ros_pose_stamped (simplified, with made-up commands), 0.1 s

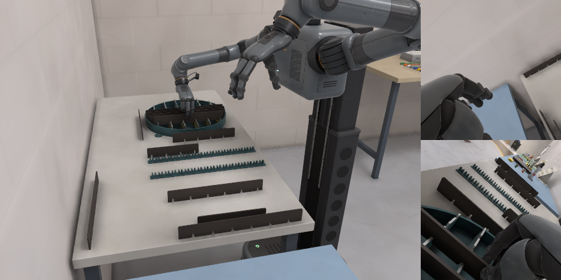R 417 -385 79, 2 5 -100, 5 100 5, 0, tips 16 40 123, 24 55 124, 6 54 125, -14 42 56. L 470 415 454, 0 1 -100, -100 -9 -1, 96, tips 17 13 122, 29 -106 123, 6 -107 125, -18 -107 121. Base. Camera 850 1177 725, -29 -85 -44, -94 33 0
right_pose: {position: {x: 0.4169, y: -0.3852, z: 0.0791}, orientation: {x: 0.023, y: 0.999, z: 0.026, w: 0.007}}
right_gripper: {position: 0.0000}
right_thumb: {thumb_x: 0.0163, thumb_y: 0.0402, thumb_z: 0.1233}
right_index: {index_x: 0.0242, index_y: 0.0553, index_z: 0.1241}
right_middle: {middle_x: 0.0056, middle_y: 0.0540, middle_z: 0.1247}
right_ring: {ring_x: -0.0135, ring_y: 0.0423, ring_z: 0.0564}
left_pose: {position: {x: 0.4698, y: 0.4148, z: 0.4539}, orientation: {x: -0.737, y: 0.675, z: 0.000, w: 0.004}}
left_gripper: {position: 0.0960}
left_thumb: {thumb_x: 0.0169, thumb_y: 0.0126, thumb_z: 0.1220}
left_index: {index_x: 0.0291, index_y: -0.1060, index_z: 0.1235}
left_middle: {middle_x: 0.0056, middle_y: -0.1069, middle_z: 0.1246}
left_ring: {ring_x: -0.0180, ring_y: -0.1070, ring_z: 0.1210}
base: {forward: 0.0000, left: 0.0000, turn_left: 0.000}

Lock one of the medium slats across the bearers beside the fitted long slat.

right_pose: {position: {x: 0.4167, y: -0.3851, z: 0.0750}, orientation: {x: 0.024, y: 0.999, z: 0.025, w: 0.007}}
right_thumb: {thumb_x: 0.0205, thumb_y: 0.0669, thumb_z: 0.1107}
right_index: {index_x: 0.0232, index_y: 0.0412, index_z: 0.1181}
right_middle: {middle_x: 0.0056, middle_y: 0.0405, middle_z: 0.1174}
right_ring: {ring_x: -0.0133, ring_y: 0.0415, ring_z: 0.0569}
left_pose: {position: {x: 0.4693, y: 0.4154, z: 0.4539}, orientation: {x: -0.737, y: 0.675, z: 0.000, w: 0.004}}
